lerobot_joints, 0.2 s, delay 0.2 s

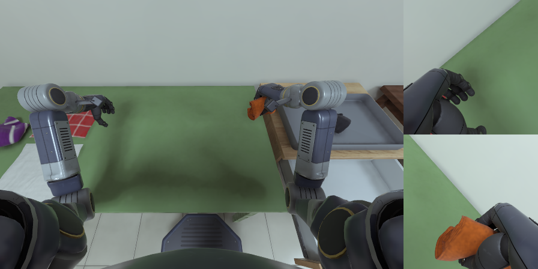R joints 34 33 -26 111 33 -93 -10, 517 -217 976, 17 6 -98, 93 34 18, 13, tips 13 26 125, 21 55 126, 4 53 126, -13 49 122, -28 49 109. L joints 54 38 -32 98 32 -93 -8, 508 372 933, 0 0 -100, -100 0 0, 52, tips 15 -14 124, 21 -80 125, 4 -80 125, -13 -81 122, -27 -83 109. Torso joints 562. Base. Head 0 56. Camera 105 -3 1411, 56 0 -83, 0 -100 0
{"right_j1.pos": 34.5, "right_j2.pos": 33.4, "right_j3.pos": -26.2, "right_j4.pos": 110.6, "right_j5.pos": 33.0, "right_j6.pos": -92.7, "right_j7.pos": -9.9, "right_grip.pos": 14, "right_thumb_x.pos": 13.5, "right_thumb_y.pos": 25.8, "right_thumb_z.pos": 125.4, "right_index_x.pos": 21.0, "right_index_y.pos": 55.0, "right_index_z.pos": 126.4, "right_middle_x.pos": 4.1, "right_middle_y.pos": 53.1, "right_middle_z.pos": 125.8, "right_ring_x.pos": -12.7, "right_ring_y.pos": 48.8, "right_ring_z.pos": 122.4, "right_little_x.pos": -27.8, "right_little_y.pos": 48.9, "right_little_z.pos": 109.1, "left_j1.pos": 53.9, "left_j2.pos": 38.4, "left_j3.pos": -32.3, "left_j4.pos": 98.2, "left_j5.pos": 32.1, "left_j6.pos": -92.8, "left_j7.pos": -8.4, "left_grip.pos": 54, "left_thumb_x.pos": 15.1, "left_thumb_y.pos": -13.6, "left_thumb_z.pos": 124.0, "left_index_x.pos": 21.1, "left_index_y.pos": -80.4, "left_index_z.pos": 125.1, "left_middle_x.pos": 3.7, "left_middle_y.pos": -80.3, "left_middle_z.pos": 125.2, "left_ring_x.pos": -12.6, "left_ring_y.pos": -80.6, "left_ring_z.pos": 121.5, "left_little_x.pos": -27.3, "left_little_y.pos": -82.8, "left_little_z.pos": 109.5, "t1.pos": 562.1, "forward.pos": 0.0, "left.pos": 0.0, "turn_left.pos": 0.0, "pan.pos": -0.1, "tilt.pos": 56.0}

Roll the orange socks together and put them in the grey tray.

{"right_j1.pos": 34.3, "right_j2.pos": 33.4, "right_j3.pos": -26.3, "right_j4.pos": 110.9, "right_j5.pos": 32.7, "right_j6.pos": -92.9, "right_j7.pos": -9.5, "right_grip.pos": 0, "right_thumb_x.pos": 14.8, "right_thumb_y.pos": 33.6, "right_thumb_z.pos": 124.1, "right_index_x.pos": 21.0, "right_index_y.pos": 50.8, "right_index_z.pos": 124.7, "right_middle_x.pos": 4.3, "right_middle_y.pos": 50.6, "right_middle_z.pos": 124.7, "right_ring_x.pos": -12.2, "right_ring_y.pos": 46.7, "right_ring_z.pos": 121.5, "right_little_x.pos": -27.5, "right_little_y.pos": 48.7, "right_little_z.pos": 109.1, "left_j1.pos": 54.2, "left_j2.pos": 38.4, "left_j3.pos": -32.2, "left_j4.pos": 98.1, "left_j5.pos": 32.4, "left_j6.pos": -92.7, "left_j7.pos": -8.7, "left_grip.pos": 54, "left_thumb_x.pos": 15.2, "left_thumb_y.pos": -13.1, "left_thumb_z.pos": 123.7, "left_index_x.pos": 21.1, "left_index_y.pos": -81.4, "left_index_z.pos": 124.5, "left_middle_x.pos": 3.7, "left_middle_y.pos": -80.7, "left_middle_z.pos": 124.6, "left_ring_x.pos": -12.7, "left_ring_y.pos": -80.8, "left_ring_z.pos": 121.1, "left_little_x.pos": -27.2, "left_little_y.pos": -83.0, "left_little_z.pos": 109.4, "t1.pos": 562.2, "forward.pos": 12.9, "left.pos": -39.7, "turn_left.pos": 0.0, "pan.pos": -0.1, "tilt.pos": 56.0}
